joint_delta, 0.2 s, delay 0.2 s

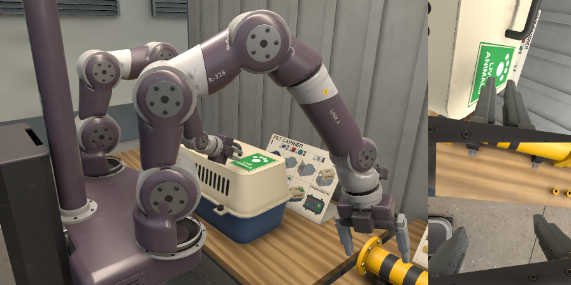R joints 30 1 49 93 -13 18 144, 408 -405 351, 25 -22 -94, 27 -92 29, 94. L joints -6 9 62 93 16 -47 -94, 547 185 341, 87 11 -47, 47 7 88, 15. Torso joints 881. Base. Camera -185 -645 780, 57 75 -33, 80 -60 0

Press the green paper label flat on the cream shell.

R500500500500500500500500 L505625361376619696382494 B500500500
